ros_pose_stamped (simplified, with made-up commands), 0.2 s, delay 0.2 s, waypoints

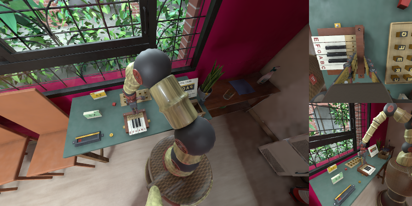R 514 80 79, 0 0 -100, 97 -24 0, 23. Base. Camera 38 159 905, 47 -26 -84, -48 -88 0
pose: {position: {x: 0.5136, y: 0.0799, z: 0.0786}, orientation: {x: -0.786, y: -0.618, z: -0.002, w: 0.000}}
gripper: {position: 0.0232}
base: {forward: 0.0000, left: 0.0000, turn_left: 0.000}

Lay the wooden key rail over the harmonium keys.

pose: {position: {x: 0.5142, y: 0.0799, z: 0.0729}, orientation: {x: -0.783, y: -0.622, z: -0.002, w: 0.002}}
gripper: {position: 0.0136}
base: {forward: -0.0002, left: -0.0005, turn_left: 0.000}
